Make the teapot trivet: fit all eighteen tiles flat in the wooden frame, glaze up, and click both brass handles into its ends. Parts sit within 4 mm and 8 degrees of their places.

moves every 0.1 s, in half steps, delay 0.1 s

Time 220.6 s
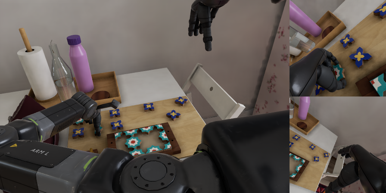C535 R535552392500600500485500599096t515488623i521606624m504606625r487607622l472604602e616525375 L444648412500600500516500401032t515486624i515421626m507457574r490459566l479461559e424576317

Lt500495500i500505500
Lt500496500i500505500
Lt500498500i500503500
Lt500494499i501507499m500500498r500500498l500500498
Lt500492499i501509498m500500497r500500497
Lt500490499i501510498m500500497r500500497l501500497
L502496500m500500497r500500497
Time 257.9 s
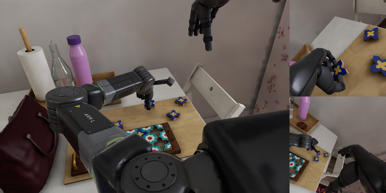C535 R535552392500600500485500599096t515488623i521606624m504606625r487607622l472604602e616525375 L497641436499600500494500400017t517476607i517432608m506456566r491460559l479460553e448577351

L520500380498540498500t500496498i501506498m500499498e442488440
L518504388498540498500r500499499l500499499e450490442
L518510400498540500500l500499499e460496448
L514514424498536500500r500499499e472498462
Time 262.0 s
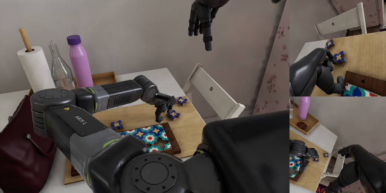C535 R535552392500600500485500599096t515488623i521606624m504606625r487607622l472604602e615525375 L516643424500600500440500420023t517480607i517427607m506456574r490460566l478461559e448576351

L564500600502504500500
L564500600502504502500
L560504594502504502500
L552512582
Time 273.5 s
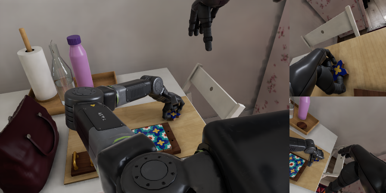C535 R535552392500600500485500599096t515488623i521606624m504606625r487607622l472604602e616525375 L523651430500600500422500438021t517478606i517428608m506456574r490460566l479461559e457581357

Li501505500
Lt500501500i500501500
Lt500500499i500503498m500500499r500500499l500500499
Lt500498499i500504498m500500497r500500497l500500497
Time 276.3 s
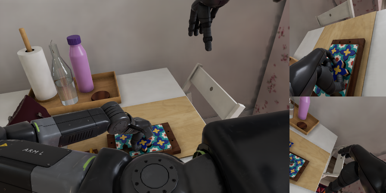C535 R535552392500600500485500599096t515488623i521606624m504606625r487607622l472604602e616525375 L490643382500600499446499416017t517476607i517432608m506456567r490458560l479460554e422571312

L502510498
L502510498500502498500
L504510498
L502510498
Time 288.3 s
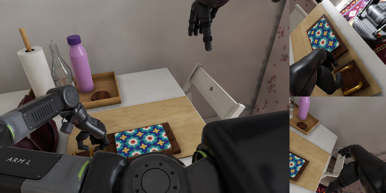C535 R535552392500600500485500599096t515488623i521606624m504606625r487607622l472604602e616525375 L447638374470595493408469478008t518469607i518437608m506456574r490460566l478461559e420567303

hold
L500510498500502500500
L498520496500504500500
L498526494
L498520496500502500500
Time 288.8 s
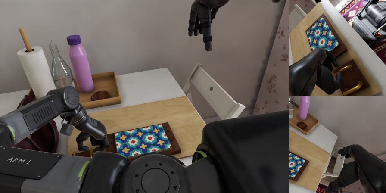C535 R535552392500600500485500599096t515488623i521606624m504606625r487607622l472604602e616525375 L446640374470595493407469479008t518469607i518437608m506456574r490460566l478461559e420567304

L498512498
hold
hold
hold
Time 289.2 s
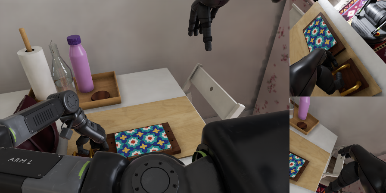C535 R535552392500600500485500599096t515488623i521606624m504606625r487607622l472604602e616525375 L446643374470595493407469480008t518469607i518437608m506456574r490460566l478461559e420568304

hold
Lt499497500i500503500
Lt499495500i500505500
Li501505500
Li500506500
Li500506500
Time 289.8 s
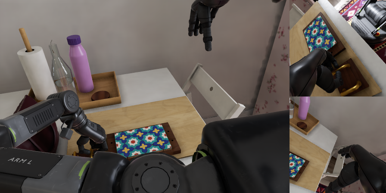C535 R535552392500600500485500599096t515488623i521606624m504606625r487607622l472604602e616525375 L446643374470595493407469480000t517465607i518442608m506456574r490460566l478461559e420568304

Lt500503499i500506499
Lt501501498i501502498
Lt501495496i501505496m500500498r500500498l501500498
Lt501488495i502509494m500500497r500500497
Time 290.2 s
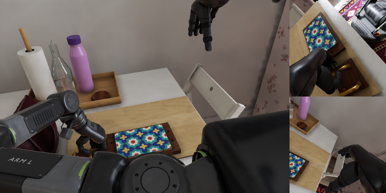C535 R535552392500600500485500599096t515488623i521606624m504606625r487607622l472604602e616525375 L446643374470595493407469480000t518466606i519446607m506457574r490460566l478461559e420568304

Lt501488494i502511493m500500497r500500497l501500497
Lt501488494m500500497r500500497
Lt501487494i502512493m500500497r500500497l501500498
Lm500500497r500500497l500500498
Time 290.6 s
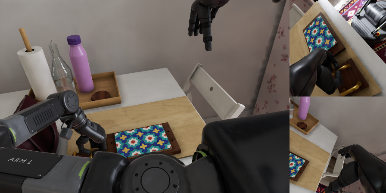C535 R535552392500600500485500599096t515488623i521606624m504606625r487607622l472604602e616525375 L446643374470595493407469480000t518465606i520446608m506456570r490460562l479461556e420568304

L502496498m500500497r500500497l500500498
L502492498
L502482500i502512492m500500497r500499497l500499498
L504474500
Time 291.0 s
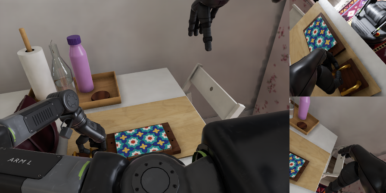C535 R535552392500600500485500599096t515488623i521606624m504606625r487607622l472604602e616525375 L446641373470595493407469480000t517465607i519446608m506456566r490460559l479460553e420568303

L510468502m500500497l500499498
L522466504t502488493m500499498r499499499
L546474514
L572486522
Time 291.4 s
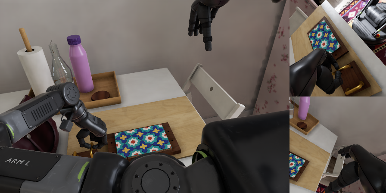C535 R535552392500600500485500599096t515488623i521606624m504606625r487607622l472604602e616525375 L450635375470595493407469480000t517465607i519446608m506456563r490459557l478459552e420566305

L592496528r500499499l500499499e514488556
L602500532e520482566
L604500532
L606500532
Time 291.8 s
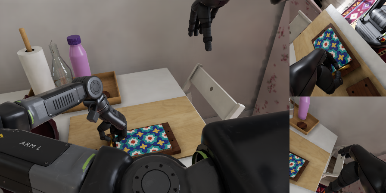C535 R535552392500600500485500599096t515488623i521606624m504606625r487607622l472604602e616525375 L469634381469595493407469480000t517465607i519446608m506455563r490458556l478458551e424564318

L606502530
L604500532e542490578
L604500532e546488576
L604500532e552486574
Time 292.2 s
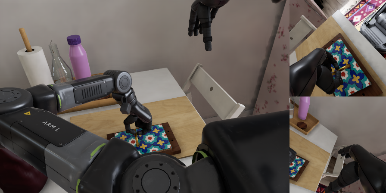C535 R535552392500600500485500599096t515488623i521606624m504606625r487607622l472604602e616526375 L490634388469595493407468480000t517465607i519446608m506455563r490458556l478458551e432562334

L606500532
L604500532
L588502526
L570504520
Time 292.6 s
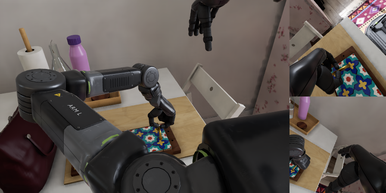C535 R535552392500600500485500599096t515488623i521606624m504606625r487607622l472604602e616525375 L508634394469595493407468480000t517465607i519446608m506455563r490458556l478458551e442562345

L544510512
L526514506e518500516
L510516502e510498508
L504514500
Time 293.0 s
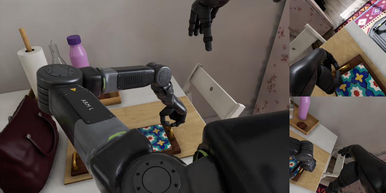C535 R535552392500600500485500599096t515488623i521606624m504606625r487607622l472604602e615525375 L516637397469595493407469480000t517465607i519446608m506455563r490458556l478458551e449562352

hold
L502504498
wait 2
L502502498498494508500
L504504498494488516500
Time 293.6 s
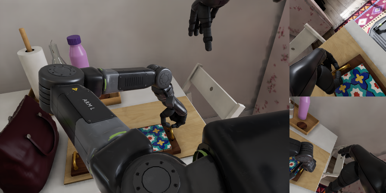C535 R535552392500600500485500599096t515488623i521606624m504606625r487607622l472604602e615525375 L516638397469595493407469480000t517465607i519446608m506455563r490458556l478458551e450563353

L506502500494490514500
L504502500
hold
L500502498
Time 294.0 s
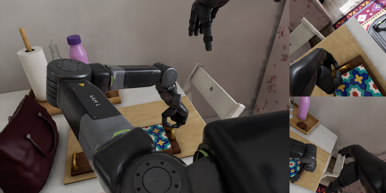C535 R536552392500600500485500599096t515488623i521606624m504606625r487607622l472604602e615525375 L516638397463592488411461476000t517465607i519446608m506455563r490458556l478458551e453561355

L500504496
hold
L502504498
L502504500
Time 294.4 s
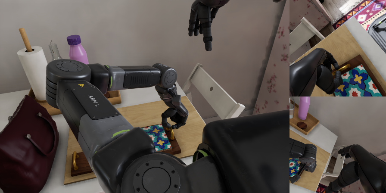C535 R535552392500600500485500599096t515488623i521606624m504606625r487607622l472604602e615525375 L516638396463592488411461476000t517465607i519446608m506455563r490458556l478458551e453561355

hold
L502504498
L502504498
L500504498
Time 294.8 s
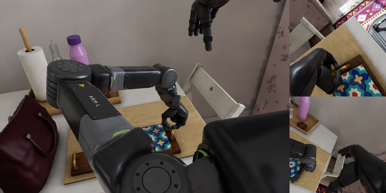C535 R535552392500600500485500599096t515488623i521606624m504606625r487607622l472604602e615525375 L516639397463592488411461476000t517465607i519446608m506455563r490458556l478458551e453562355

hold
L500502498
L502502498
hold
hold
